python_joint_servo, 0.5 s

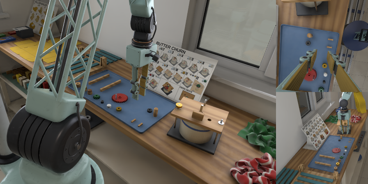R joints -17 26 130 -2 24 109, 562 160 151, 0 -2 -100, -100 0 0, 40. Torso joints 167. Base. Camera -148 -395 716, 67 53 -53, 65 -76 7
arm.servo_j([-0.302, 0.449, 2.272, -0.038, 0.425, 1.903])
arm.gripper.move(0.040)
torso.move(0.167)
base.move(0.000, 0.000, 0.000)

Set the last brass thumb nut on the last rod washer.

arm.servo_j([-0.454, 0.536, 2.278, 0.006, 0.331, 1.674])
